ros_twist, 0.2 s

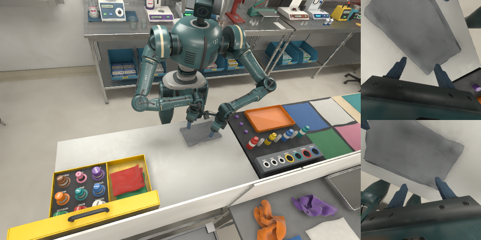R 299 -43 60, 3 3 -100, 68 -74 0, 72. L 384 71 60, -5 -2 -100, -67 74 2, 72. Base. Camera 931 -417 961, -57 27 -77, 27 95 13

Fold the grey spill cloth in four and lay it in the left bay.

right_twist: {linear: {x: -0.012, y: 0.032, z: -0.005}, angular: {x: 0.02, y: -0.05, z: -0.58}}
right_gripper: {position: 0.072}
left_twist: {linear: {x: 0.027, y: -0.030, z: -0.003}, angular: {x: -0.02, y: 0.04, z: -0.62}}
left_gripper: {position: 0.072}
cmd_vel: {linear: {x: 0.000, y: 0.000}, angular: {z: 0.00}}
